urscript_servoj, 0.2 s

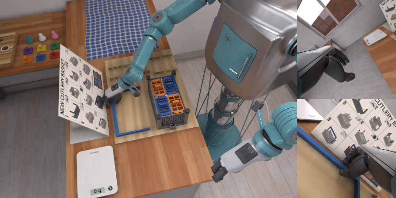R joints 59 20 -84 53 19 -47 79, 633 -214 33, 15 -4 -99, 95 -27 15, 22, tips 15 28 124, 21 65 125, 4 66 125. L joints 87 73 -64 105 76 -80 30, 480 390 393, 0 0 -100, -100 1 0, 40, tips 15 -19 124, 21 -74 125, 4 -74 125. Torso joints 497. Base. Camera 731 475 1027, -23 -51 -83, -88 47 -5
servoj([1.0326, 0.3517, -1.4621, 0.9218, 0.3275, -0.8223, 1.3813]) # right
rq_move(196) # right
set_thumb([0.015, 0.028, 0.124]) # right
set_index([0.021, 0.065, 0.125]) # right
set_middle([0.004, 0.066, 0.125]) # right
servoj([1.5198, 1.2732, -1.1090, 1.8304, 1.3240, -1.3916, 0.5244]) # left
rq_move(149) # left
set_thumb([0.015, -0.019, 0.124]) # left
set_index([0.021, -0.074, 0.125]) # left
set_middle([0.004, -0.074, 0.125]) # left
set_torso([0.497])
set_base([0.000, 0.000, 0.0000])

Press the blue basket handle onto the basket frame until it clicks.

servoj([1.0256, 0.3389, -1.4614, 0.8931, 0.3207, -0.8042, 1.3825]) # right
rq_move(195) # right
set_thumb([0.015, 0.027, 0.124]) # right
set_middle([0.004, 0.065, 0.125]) # right
